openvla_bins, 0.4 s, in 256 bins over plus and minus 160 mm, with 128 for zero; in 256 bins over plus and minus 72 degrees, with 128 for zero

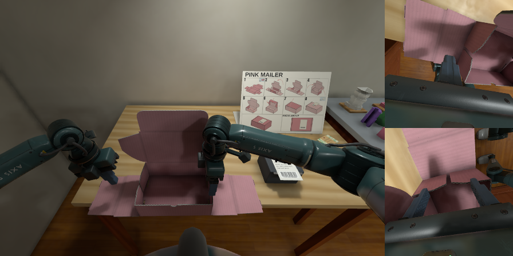R 60 167 549, -1 77 63, 1 63 -77, 83. L -250 164 530, 22 72 66, 97 -23 -7, 0. Base. Head 0 40. Camera 574, 0 -76 -64

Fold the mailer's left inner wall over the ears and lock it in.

128 128 128 128 128 128 195 60 171 131 120 133 106 1 128 128 128 128 128
